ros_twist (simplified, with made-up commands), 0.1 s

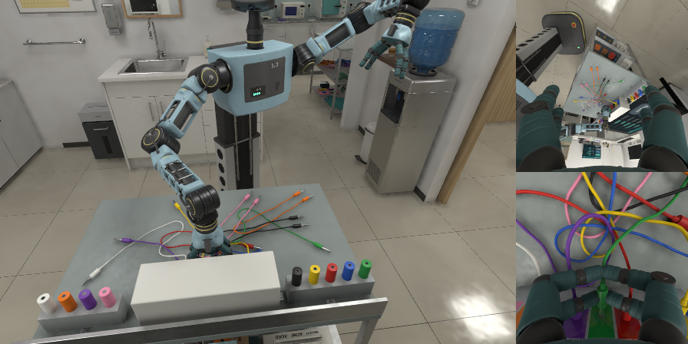R 473 -473 43, 3 -2 -100, 47 88 0, 0, tips 19 -4 108, 19 6 108, -19 11 107, -19 -10 107. L 452 226 466, -1 -40 -91, 100 -3 0, 112, tips 19 66 131, 19 -66 131, -19 -66 131, -19 66 131. Base. Camera 991 -684 734, -66 49 -57, 60 80 -1

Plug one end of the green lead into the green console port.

right_twist: {linear: {x: 0.019, y: -0.010, z: 0.000}, angular: {x: 0.00, y: 0.00, z: 0.00}}
right_gripper: {position: 0.000}
right_thumb: {thumb_x: 0.000, thumb_y: 0.000, thumb_z: 0.000}
right_index: {index_x: 0.000, index_y: 0.000, index_z: 0.000}
right_middle: {middle_x: 0.000, middle_y: 0.000, middle_z: 0.000}
right_ring: {ring_x: 0.000, ring_y: 0.000, ring_z: 0.000}
left_twist: {linear: {x: 0.000, y: 0.000, z: 0.000}, angular: {x: 0.00, y: 0.00, z: 0.00}}
left_gripper: {position: 0.112}
left_thumb: {thumb_x: 0.000, thumb_y: 0.000, thumb_z: 0.000}
left_index: {index_x: 0.000, index_y: 0.000, index_z: 0.000}
left_middle: {middle_x: 0.000, middle_y: 0.000, middle_z: 0.000}
left_ring: {ring_x: 0.000, ring_y: 0.000, ring_z: 0.000}
cmd_vel: {linear: {x: 0.000, y: 0.000}, angular: {z: 0.00}}
